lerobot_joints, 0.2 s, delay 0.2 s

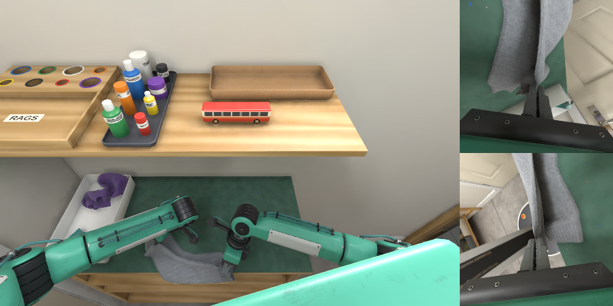R joints 16 30 -58 106 56 -81 -4, 323 -55 913, -30 36 -88, 79 -43 -44, 2. L joints 44 20 -87 86 31 -111 -70, 478 169 912, 5 63 -78, -66 61 45, 2. Torso joints 902. Base. Camera 132 -21 1690, 64 -16 -75, -24 -97 0
{"right_j1.pos": 15.6, "right_j2.pos": 30.0, "right_j3.pos": -57.8, "right_j4.pos": 106.5, "right_j5.pos": 55.7, "right_j6.pos": -80.8, "right_j7.pos": -4.1, "right_grip.pos": 2, "left_j1.pos": 43.6, "left_j2.pos": 20.1, "left_j3.pos": -87.3, "left_j4.pos": 86.1, "left_j5.pos": 30.7, "left_j6.pos": -110.7, "left_j7.pos": -69.6, "left_grip.pos": 2, "t1.pos": 901.7, "forward.pos": 0.0, "left.pos": 0.0, "turn_left.pos": 0.0}

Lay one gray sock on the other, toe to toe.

{"right_j1.pos": 21.6, "right_j2.pos": 27.6, "right_j3.pos": -58.0, "right_j4.pos": 90.7, "right_j5.pos": 67.6, "right_j6.pos": -84.7, "right_j7.pos": -21.7, "right_grip.pos": 0, "left_j1.pos": 46.0, "left_j2.pos": 11.5, "left_j3.pos": -94.3, "left_j4.pos": 71.8, "left_j5.pos": 28.0, "left_j6.pos": -105.7, "left_j7.pos": -82.0, "left_grip.pos": 0, "t1.pos": 901.8, "forward.pos": -0.1, "left.pos": 0.0, "turn_left.pos": 0.0}
